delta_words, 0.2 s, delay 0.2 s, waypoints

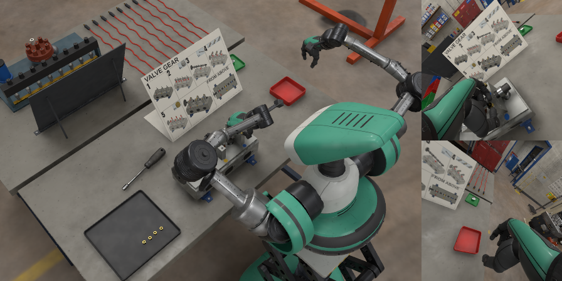R 364 1153 1266, 0 100 -1, -43 1 90, 22, tips 15 21 124, 16 72 125, 6 44 74, -10 40 66, -21 39 60. L 90 1248 983, 0 100 -1, 66 -1 -75, 8, tips 17 -31 107, 18 -63 108, 6 -43 74, -10 -40 65, -21 -39 58. Base. Camera 1404, -1 80 61, 100 2 0

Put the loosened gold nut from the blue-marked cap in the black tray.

R right 1 ccw 1t500500500i500500500m500500500r500500500l500500500 L left 1 away 1 cw 46 open 1t499500499i500500500m500500500r500500501l501500501 B500501500
